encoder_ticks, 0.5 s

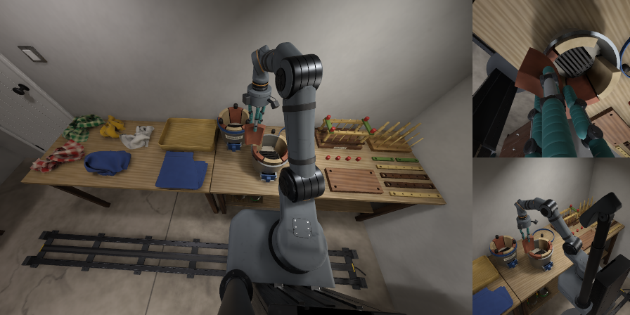R joints 4 -21 33 82 -23 84 -98, 577 111 369, -11 0 -99, 99 0 -11, 32. Torso joints 869. Base. Camera 9 173 950, 54 3 -84, 6 -100 0
2094,1804,2421,2983,1790,3008,936,32,869,0,0,2048

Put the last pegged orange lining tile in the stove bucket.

2118,1926,2609,2663,1703,3179,727,0,870,0,0,2048
